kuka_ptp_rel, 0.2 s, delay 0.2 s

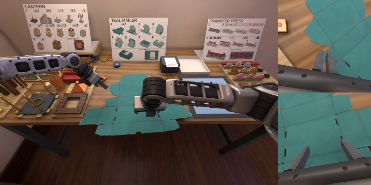R joints 65 21 -86 112 50 -92 81, 393 -18 913, 30 3 -95, 12 -99 0, 85. L joints 83 48 -103 82 102 -47 -13, 542 212 904, 23 -39 -89, -67 -73 15, 9. Torso joints 465. Base. Head 3 48. Camera 118 4 1336, 67 3 -74, 5 -100 0

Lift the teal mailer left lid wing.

R: PTP_REL {A1 -3.59, A2 0.30, A3 -4.49, A4 0.04, A5 -13.38, A6 3.47, A7 4.40}
R: GRIP(87.5)
L: PTP_REL {A1 -9.07, A2 -1.16, A3 8.48, A4 -8.53, A5 14.18, A6 1.45, A7 -7.00}
L: GRIP(0.0)
